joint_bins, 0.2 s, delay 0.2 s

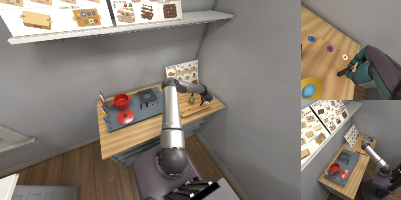R joints 26 75 -56 72 49 24 19, 385 -594 102, 0 -6 -100, -10 -99 6, 0, tips 14 36 124, 16 57 125, 7 44 69, -9 38 59, -21 39 55. Torso joints 810. Base. Camera 14 120 832, 60 -26 -76, -39 -92 0

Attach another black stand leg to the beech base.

128 129 128 127 128 128 129 1 128 128 128 128 128 128 128 128 128 128 128 128 128 128 128 128 128 128 128
